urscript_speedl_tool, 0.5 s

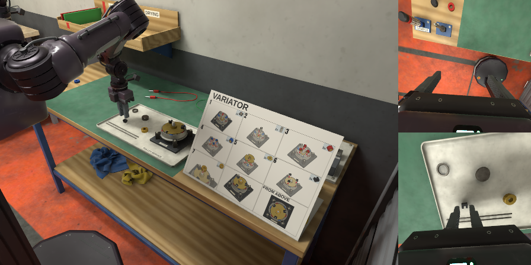R -324 614 1059, 0 100 -1, 78 0 -62, 22. L -793 381 1195, 0 100 0, 86 0 -52, 110. Base. Camera 661, 0 56 83, 100 0 0

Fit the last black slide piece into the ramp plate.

speedl(in_tool([-0.001, -0.001, 0.018, -0.01, 0.00, -0.04]), a=5) # right
rq_move(203) # right
speedl(in_tool([0.000, 0.000, 0.000, 0.00, 0.00, 0.00]), a=5) # left
rq_move(0) # left
set_base([0.000, 0.000, 0.000])
